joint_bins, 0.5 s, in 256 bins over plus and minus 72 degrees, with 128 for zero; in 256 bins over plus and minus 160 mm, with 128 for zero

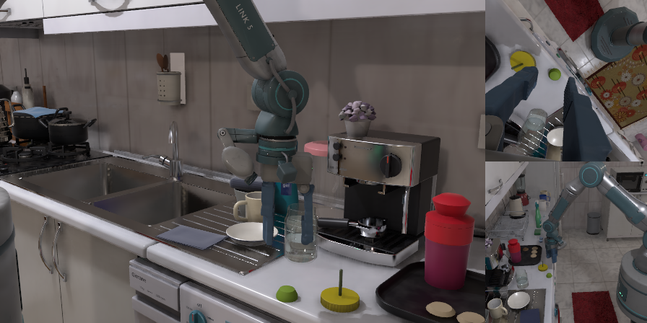R joints 26 46 101 1 34 -62, 525 -243 130, -2 2 -100, -57 82 3, 48. Torso joints 379. Camera -115 -745 439, 73 65 -21, 67 -74 0

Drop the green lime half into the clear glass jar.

125 142 119 131 125 129 131 128
